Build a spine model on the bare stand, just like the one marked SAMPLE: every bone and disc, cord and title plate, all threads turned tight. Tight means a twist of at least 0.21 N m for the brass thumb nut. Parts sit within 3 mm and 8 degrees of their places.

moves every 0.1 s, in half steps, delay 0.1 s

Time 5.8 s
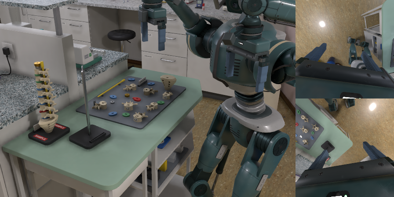C526 R506593542501600500545500411110e515551615 L567600473500600501454499589110e640564470

hold
hold
R493508525500518498497
R488518553500538498492
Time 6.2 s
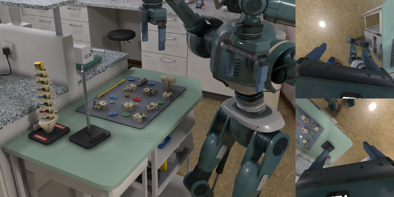C526 R506593542501600500544500410110e515551616 L567600473500600501454499589110e639564470

R483524575500552496500
R482526584500560496495e500494585
R481528588500564496500e506496587
R481528588500564496495
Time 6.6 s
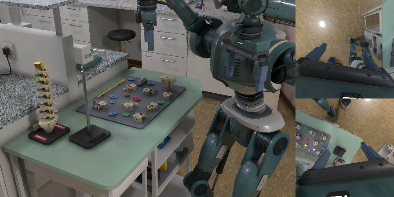C526 R502599558503600500505500400097e513551630 L567600473500600501454499589110e639564470

R479528588499564494500e494524588
R477528588498564496495e487536589
R480528586498562496500e487546589
R479528588498564496495e491552590
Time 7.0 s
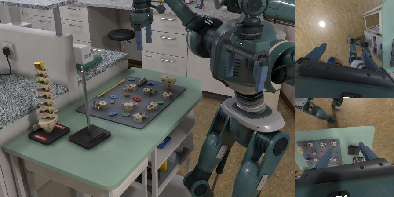C526 R497605577505600497459499409087e513555650 L567600473500600501454499589110e639564470

R479530588498564496500e494562588
R480530586498564496495e500566585
R482534584498564498500e504574581
R486538581498564498500e511576576
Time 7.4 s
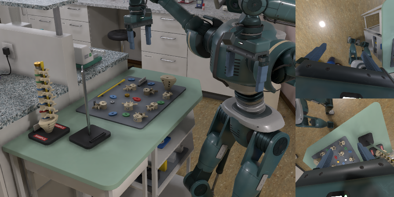C526 R493611596506600492421500438077e511568669 L567600473500600501454499589110e640564470

R491546577498564498500e518580573
R496552572498564498500e522586569
R498560570496564498500
R500566566496564500500
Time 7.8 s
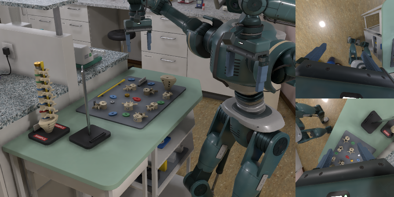C526 R491621612502599488402500481077e515586685 L567600473500600501454499589110e639564470

R502568567498564500500
R504568567498564500500
R504568565496564500500
R502566565496564502500e565594530
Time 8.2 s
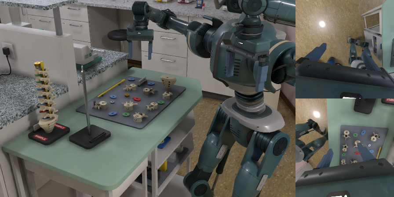C526 R492636627496599485404500529077e524607697 L567600473500600501454499589110e639564470

R502566567498564502500e572578523
R504566567498562502500e582562520
R502566565498562502500e586544518
R502568567498564502500e587532512
